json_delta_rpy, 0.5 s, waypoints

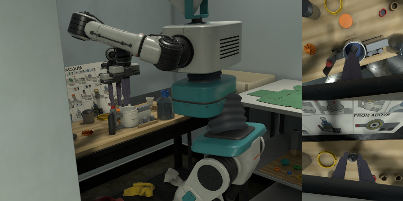R 578 -43 70, 0 0 -100, -38 -93 0, 28. L 392 78 135, 1 0 -100, -38 -93 0, 0. Base. Camera -576 1147 512, 59 -76 -25, -80 -60 -6

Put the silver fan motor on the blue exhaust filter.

{"right": {"position": {"x": -37.5, "y": 23.8, "z": 78.1}, "rotation": {"roll": 0.2, "pitch": -0.1, "yaw": -6.1}, "grip": 0.14}, "left": {"position": {"x": 40.3, "y": 94.9, "z": 42.5}, "rotation": {"roll": 0.1, "pitch": 0.2, "yaw": 0.0}}, "base": {"forward": -0.2, "left": 0.0, "turn_left": 0.0}}
